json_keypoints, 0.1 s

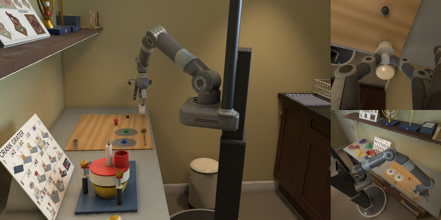R 551 -432 116, 0 1 -100, 54 -84 0, 16, tips 0 -22 175, 30 107 170, 0 18 177, -30 105 172. Base. Camera -135 1535 672, 24 -93 -28, -96 -26 3
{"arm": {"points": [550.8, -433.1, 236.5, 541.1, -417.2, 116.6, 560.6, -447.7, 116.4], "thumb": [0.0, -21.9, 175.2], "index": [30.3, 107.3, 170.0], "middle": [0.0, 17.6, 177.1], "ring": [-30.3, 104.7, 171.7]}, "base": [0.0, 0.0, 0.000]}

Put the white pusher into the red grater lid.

{"arm": {"points": [545.9, -414.1, 254.5, 540.4, -404.7, 134.5, 551.7, -422.4, 134.5], "thumb": [0.0, -10.6, 171.2], "index": [30.3, 101.3, 172.9], "middle": [0.0, -0.9, 169.6], "ring": [-30.3, 102.6, 173.0]}, "base": [0.1, 0.0, 0.000]}
